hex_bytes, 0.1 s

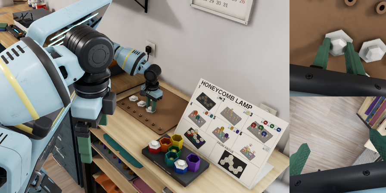R -90 428 476, 0 100 0, 15 0 99, 110. L 69 902 1250, 1 100 -1, -69 1 73, 27. Base. Camera 927, 2 55 83, 100 -4 0

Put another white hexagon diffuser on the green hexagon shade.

8008008008008008000008097F57737FF801837CBB800800800
